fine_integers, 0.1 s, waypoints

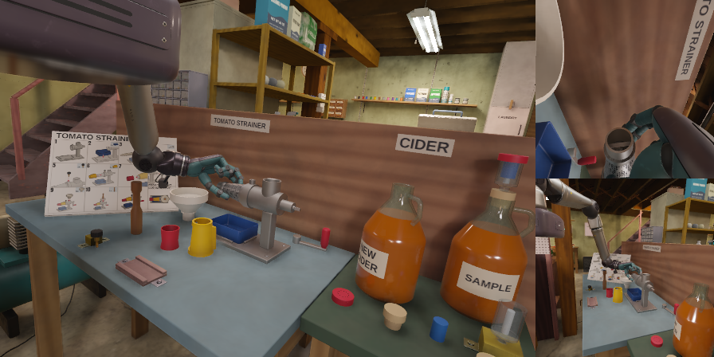R 568 174 902, 26 -81 -53, 90 1 43, 43, tips 16 15 124, 24 71 126, 7 73 125, -10 43 56, -22 42 51. Camera -38 -335 1110, 82 53 -21, 56 -82 9
56830,17390,90246,16840,13559,-4283,4282,1649,1460,12434,2401,7136,12560,667,7348,12535,-996,4297,5624,-2183,4158,5129

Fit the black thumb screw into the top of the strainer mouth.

56202,18998,91356,16846,13556,-4293,4540,1549,1660,12434,2401,7536,12560,667,7548,12535,-996,3997,6124,-2183,3958,5629
